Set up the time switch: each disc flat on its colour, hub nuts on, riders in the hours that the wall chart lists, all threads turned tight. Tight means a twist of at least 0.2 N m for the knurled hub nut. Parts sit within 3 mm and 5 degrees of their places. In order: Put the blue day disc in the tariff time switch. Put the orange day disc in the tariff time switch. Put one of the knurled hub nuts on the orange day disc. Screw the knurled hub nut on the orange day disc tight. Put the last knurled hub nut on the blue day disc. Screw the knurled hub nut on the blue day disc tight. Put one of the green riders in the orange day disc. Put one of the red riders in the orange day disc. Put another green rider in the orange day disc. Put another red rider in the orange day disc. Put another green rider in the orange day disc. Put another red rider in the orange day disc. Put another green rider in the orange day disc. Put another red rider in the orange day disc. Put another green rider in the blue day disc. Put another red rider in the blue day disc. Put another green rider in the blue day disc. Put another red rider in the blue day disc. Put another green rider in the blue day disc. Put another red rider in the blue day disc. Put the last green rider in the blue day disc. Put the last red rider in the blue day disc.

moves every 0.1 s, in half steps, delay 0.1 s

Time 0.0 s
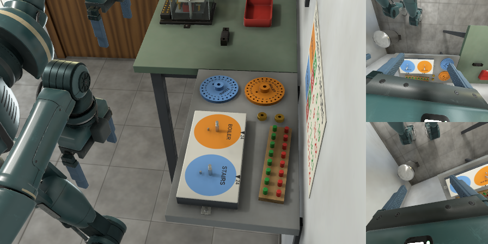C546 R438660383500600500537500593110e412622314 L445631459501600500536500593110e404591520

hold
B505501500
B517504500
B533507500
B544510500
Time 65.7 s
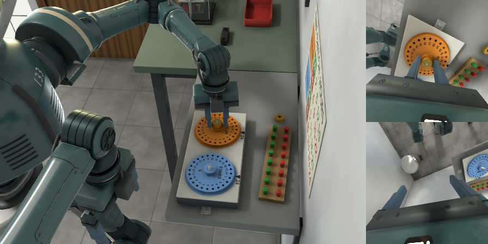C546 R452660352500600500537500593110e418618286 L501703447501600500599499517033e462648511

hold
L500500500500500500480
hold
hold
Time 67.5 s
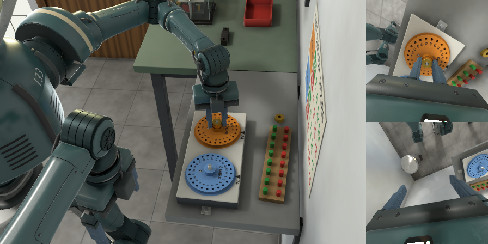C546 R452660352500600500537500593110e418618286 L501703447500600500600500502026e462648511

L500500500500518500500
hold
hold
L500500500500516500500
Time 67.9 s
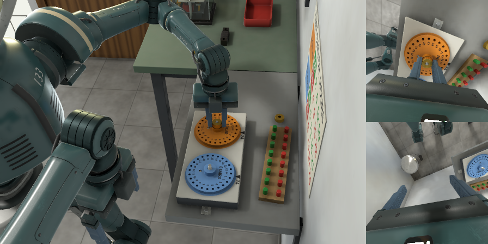C546 R452660352500600500537500593110e418618286 L501703447500600500600500494025e462648511

L500500500500532500500
L500500500500536500500
L500500500500536500500
L500500500500524500500
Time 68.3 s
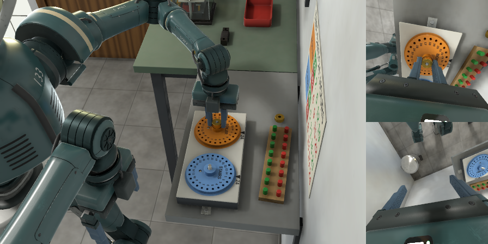C546 R452660352500600500537500593110e418618286 L501703447500600500595500470026e462648511

hold
hold
L500500500500516500500
L500500500500528500500
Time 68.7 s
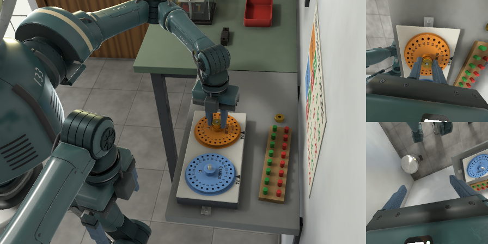C546 R452660352500600500537500593110e418618286 L501703447500600500593500462026e462648511

L500500500500520500500
hold
hold
L500500500500510500500
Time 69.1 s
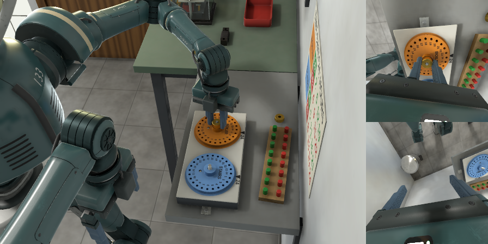C546 R452660352500600500537500593110e418618286 L501703447500600500589500455026e462648511

L500500500500520500500
L500500500500524500500
L500500500500522500500
L500500500500514500500
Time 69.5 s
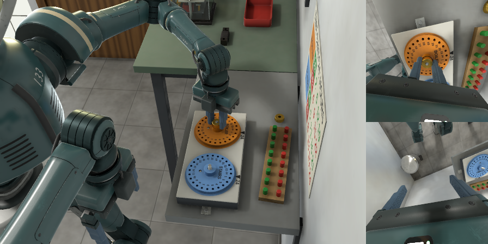C546 R452660352500600500537500593110e418618286 L501703447500600500581500441025e462648511

hold
hold
L500500500500522500500
L500500500500544500500
